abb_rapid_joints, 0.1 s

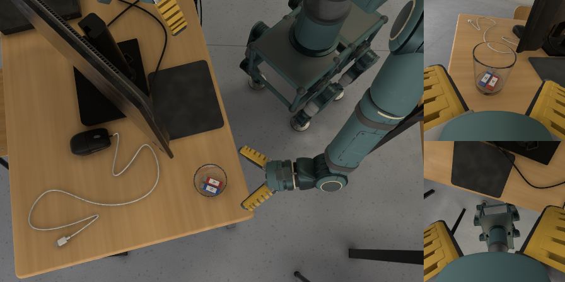R joints -21 46 -9 81 -15 59 22, 619 -60 1088, 0 0 -100, 0 -100 0, 87. L joints 22 71 -15 77 106 65 22, 692 274 873, 75 -62 -23, -64 -77 0, 87. Torso joints 187. Camera 815 366 1643, -17 -25 -95, -75 66 -4
T_ROB_R: MoveAbsJ [-20.6,46.2,-9.4,81.2,-14.9,58.7,22.2], vmax, fine, tool0;
T_ROB_R: g_MoveTo 87.0;
T_ROB_L: MoveAbsJ [21.6,71.4,-15.4,77.1,106.3,65.2,21.8], vmax, fine, tool0;
T_ROB_L: g_MoveTo 86.8;
Set_torso [187.3];

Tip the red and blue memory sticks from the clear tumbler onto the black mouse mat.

T_ROB_L: MoveAbsJ [23.9,77.2,-12.4,70.2,107.5,69.1,20.9], vmax, fine, tool0;
T_ROB_L: g_MoveTo 86.2;
